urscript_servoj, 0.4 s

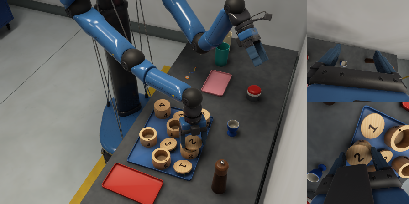R joints -16 65 31 -5 -89 35, 751 -44 82, 14 -5 -99, -32 -95 0, 74. L joints 3 54 100 0 -105 -143, 737 255 361, 75 4 -66, 44 -77 45, 94. Torso joints 561. Camera 1418 -508 1146, -64 29 -71, 47 88 -6
servoj([-0.2787, 1.1377, 0.5386, -0.0856, -1.5523, 0.6054]) # right
rq_move(55) # right
servoj([0.0602, 0.9399, 1.7384, 0.0034, -1.8266, -2.4961]) # left
rq_move(0) # left
set_torso([0.561])

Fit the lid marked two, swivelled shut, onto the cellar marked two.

servoj([-0.2724, 1.1151, 0.5535, -0.0719, -1.5390, 0.5088]) # right
rq_move(88) # right
servoj([0.0603, 0.9395, 1.7379, 0.0035, -1.8255, -2.4962]) # left
